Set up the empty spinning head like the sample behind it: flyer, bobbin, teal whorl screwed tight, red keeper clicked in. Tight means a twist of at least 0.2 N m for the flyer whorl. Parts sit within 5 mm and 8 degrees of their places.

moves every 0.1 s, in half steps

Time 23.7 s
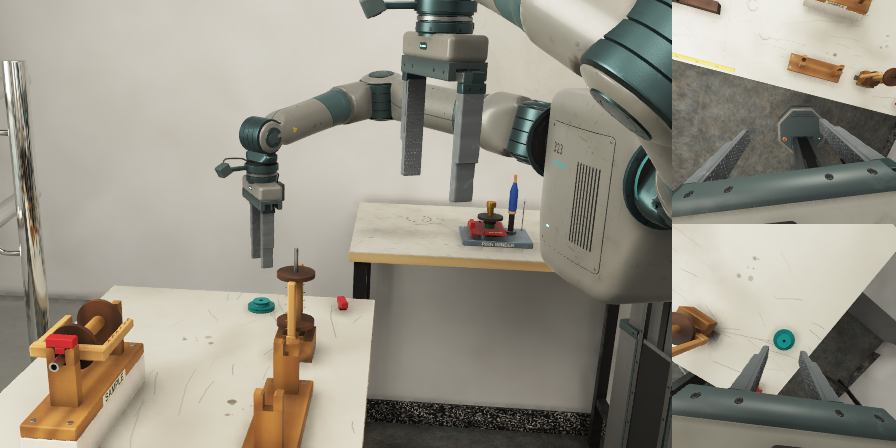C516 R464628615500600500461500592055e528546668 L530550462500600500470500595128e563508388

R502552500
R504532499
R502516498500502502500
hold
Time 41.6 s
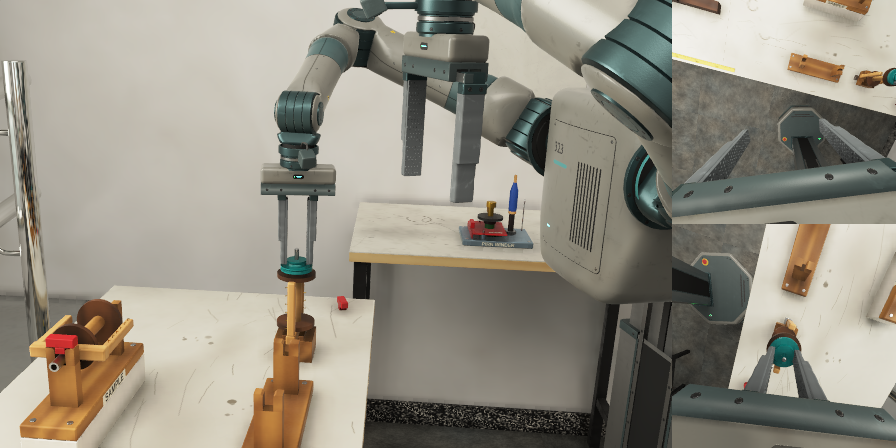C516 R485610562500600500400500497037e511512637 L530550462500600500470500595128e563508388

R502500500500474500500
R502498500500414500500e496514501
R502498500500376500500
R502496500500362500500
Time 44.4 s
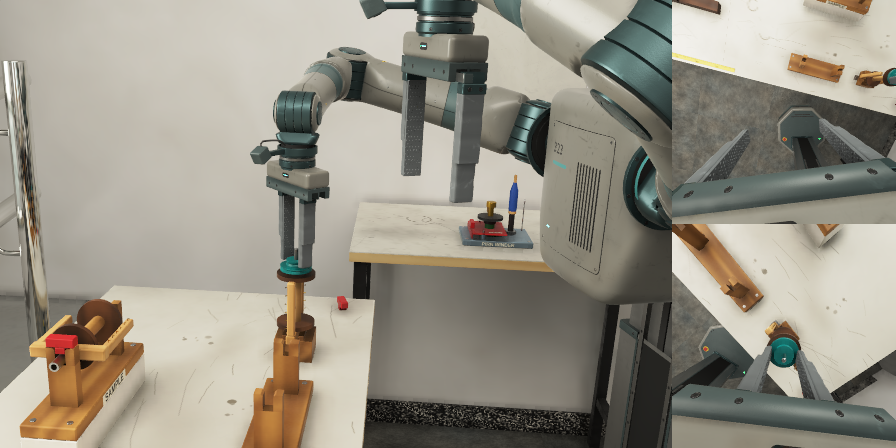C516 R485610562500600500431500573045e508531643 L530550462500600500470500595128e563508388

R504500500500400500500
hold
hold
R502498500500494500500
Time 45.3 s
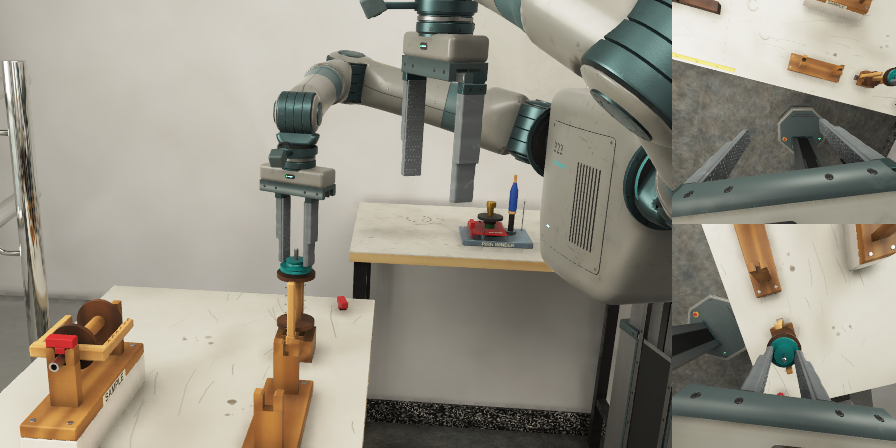C516 R485610562500600500414500552034e508533643 L530550462500600500470500595128e563508388

R502498500500610500500
R502498500500634500500e499488494
R502498500500642500500
R502498500500644500492
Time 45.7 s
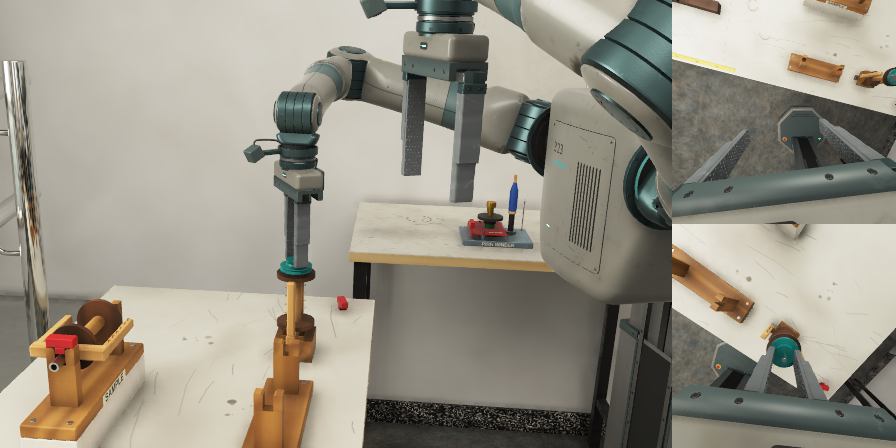C516 R485610562500600500471500596034e508531643 L530550462500600500470500595128e563508388

R502498500500646500500e500486496
R502498500500646500500
R502498500500646500500
R502498500500646500500e501484494
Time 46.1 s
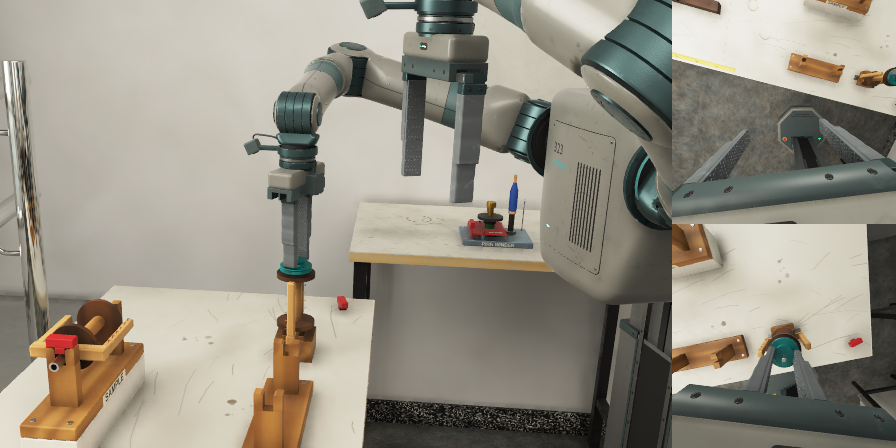C516 R485610562500600500552500586034e509529642 L530550462500600500470500595128e563508388

R502498500500646500500
R502498500500646500500
R502498500500646500500e500486496
R502498500498646500500
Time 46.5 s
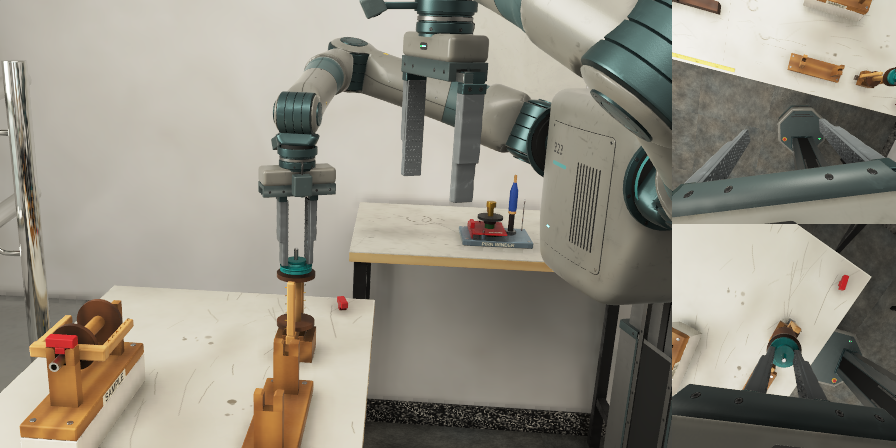C516 R485610562500600500598500519034e509526641 L530550462500600500470500595128e563508388

R504498500498646500500e503482494
R504498500500646500500
R504498500500646500500
R502498500500646500500e499486492
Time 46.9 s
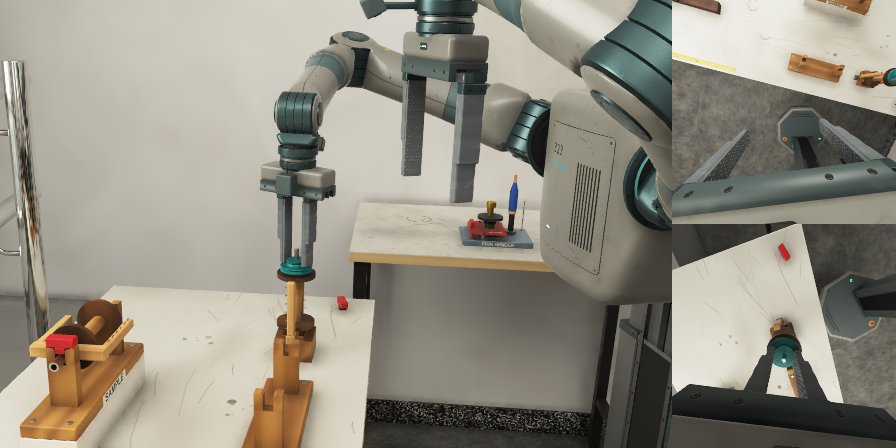C516 R485610562500600500580500440034e509524641 L530550462500600500470500595128e563508388

R502498500498646500500
R502498500498646500500e501480490
R502498500498646500500
R502498500498646500500
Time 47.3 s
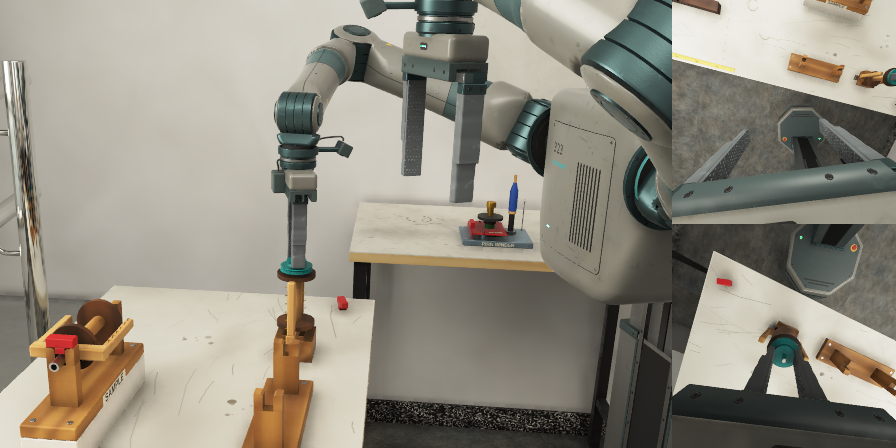C516 R485610562500600500510500400034e510520640 L530550462500600500470500595128e563508388

R502498500498646500500e501480490
R502498500498646500500
R502498500500646500500
R502498498500646500500e501478488
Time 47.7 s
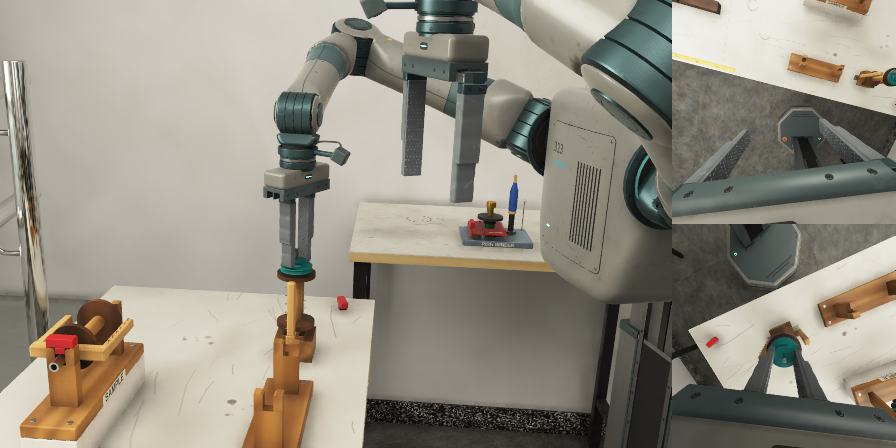C516 R485610562500600500433500426034e510517639 L530550462500600500470500595128e563508388

R502498498500646500500
R502498500498646500500e504474486
R502498500498620500500
R502498500500576500500
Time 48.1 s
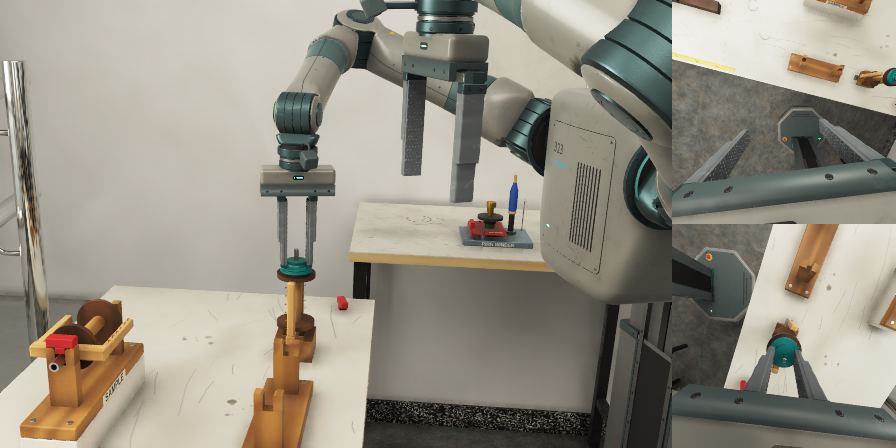C516 R485610562500600500400500493034e511513637 L530550462500600500470500595128e563508388

R502498500500510500511
R502498500500442502500
R502498500500394502500
R504500500500368502500e494524503
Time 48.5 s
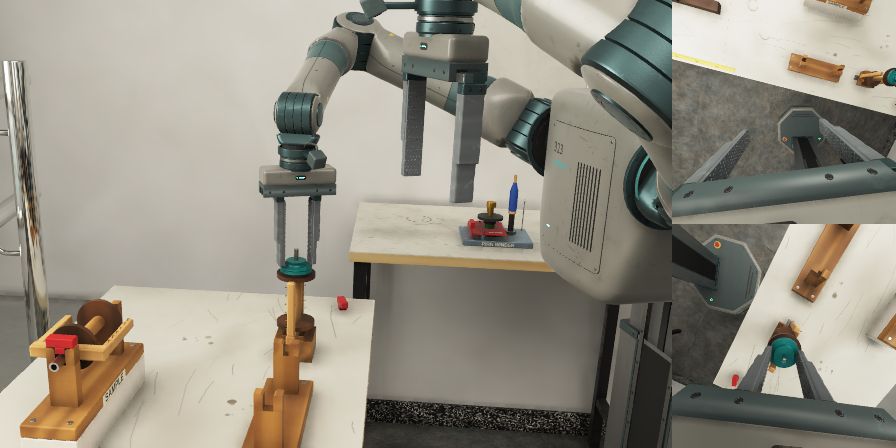C516 R485610561500600500407500463045e511514638 L530550462500600500470500595128e563508388

R502498500500358500500
R502498502502356500500
R502498500500354500500e493524505
R502498500500354502500
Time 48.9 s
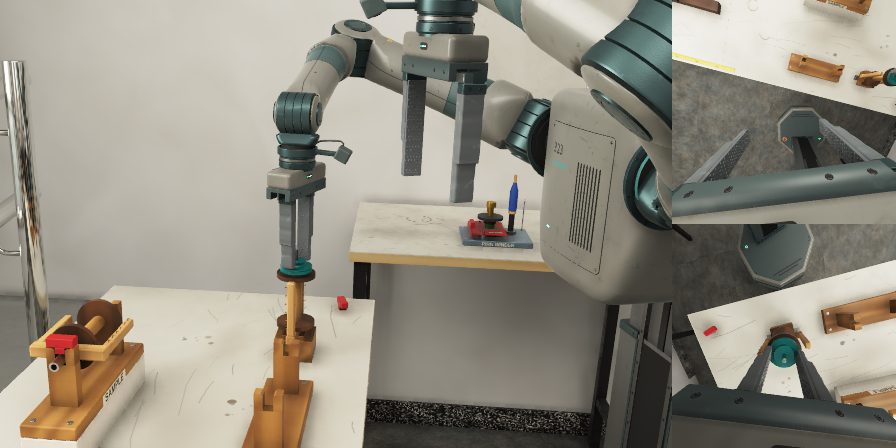C516 R485610562500600500464500407045e510518639 L530550462500600500470500595128e563508388

R504498500500354502500
R504498500500354502500e496520503
R502498500500354500500
R502500500500354500500
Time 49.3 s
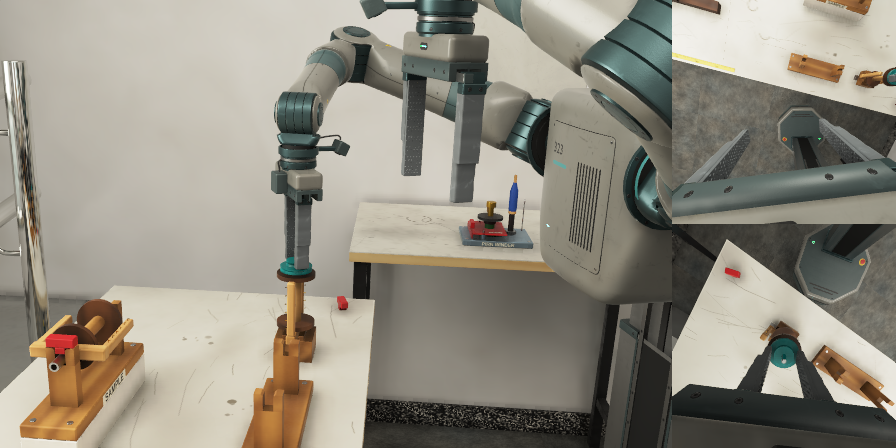C516 R485610562500600500545500411045e510521640 L530550462500600500470500595128e563508388

R500498500500354500500e494520501
R502498500500354500500
R502498500500354502500
R504500500500356502500e496516500
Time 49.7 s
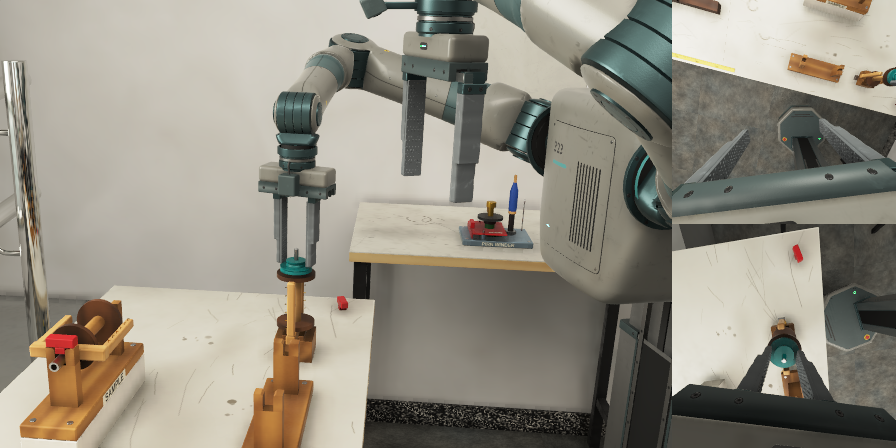C516 R485610562500600500593500464045e509524641 L530550462500600500470500595128e563508388

R504500500500356500500
R502498500502354500500
R502498500500354500500e494516497
R502498500500354500500
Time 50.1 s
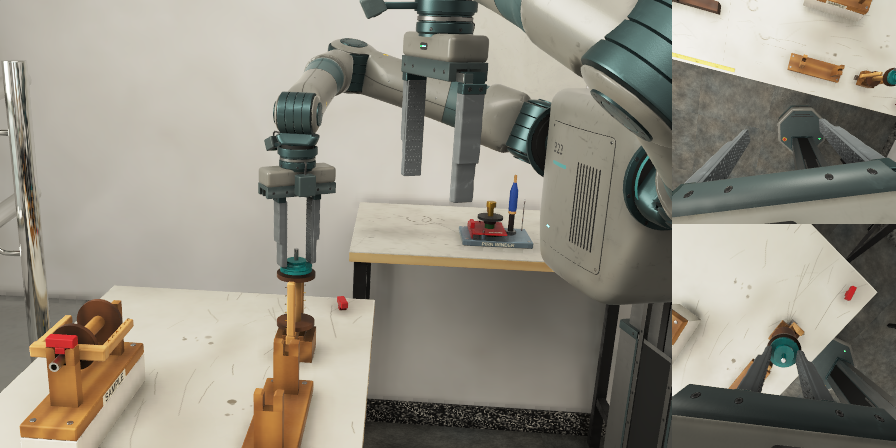C516 R485610561500600500585500553045e509527642 L530550462500600500470500595128e563508388

R502498502500354500500
R502498500500354500500e496514500
R502498500500354502500
R502498500500354502500
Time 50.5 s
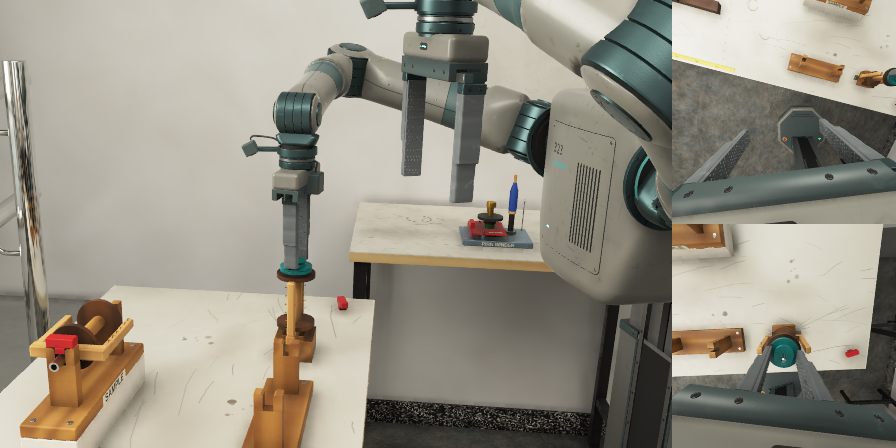C516 R485610562500600500517500599045e509529642 L530550462500600500470500595128e563508388

R502498500500354502500e496516500
R502498500502356500500
R502498500502356500500e495510495
R502498500500354500500
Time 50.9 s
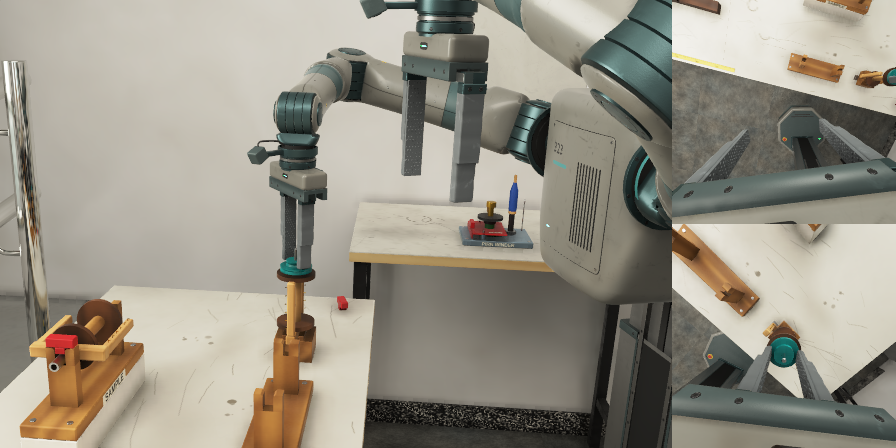C516 R485610562500600500439500579045e508532643 L530550462500600500470500595128e563508388

R502500500500378500500
R502500500500424500500
R502498500500464502500
hold
